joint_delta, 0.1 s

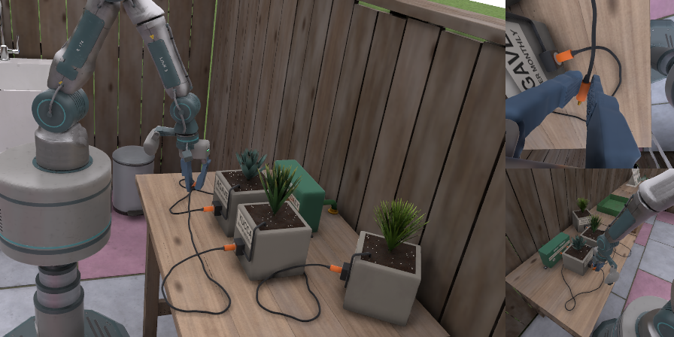R joints 40 18 135 1 18 -84, 341 -258 934, 11 -9 -99, -69 71 -14, 13. Torso joints 198. Base. Camera -322 -1451 1646, 54 73 -42, 83 -54 12

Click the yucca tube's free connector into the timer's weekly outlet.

R418492510511497654487 B500500500
